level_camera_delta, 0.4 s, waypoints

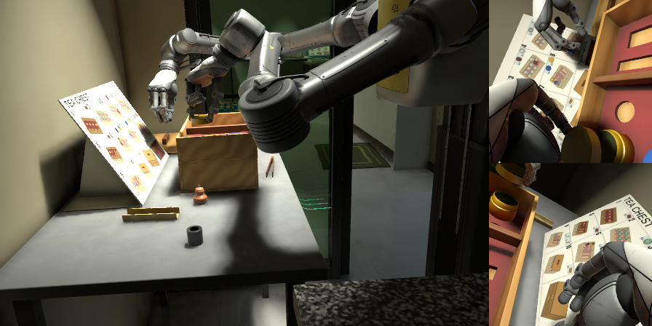R -253 220 1221, -3 100 -9, -33 -9 -94, 19, tips 16 33 134, 26 68 136, 7 68 135, -11 43 71. L -120 181 1002, -20 94 -27, 80 0 -60, 33, tips 13 -16 134, 16 -82 135, 7 -49 68, -11 -47 60. Base. Camera 372, -2 30 95, 100 5 0

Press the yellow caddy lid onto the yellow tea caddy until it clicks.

R500500499500500500501t500499500i500500500m500500500r500500500 L493530512499492501485t500472494i503527493m500500500r500501500
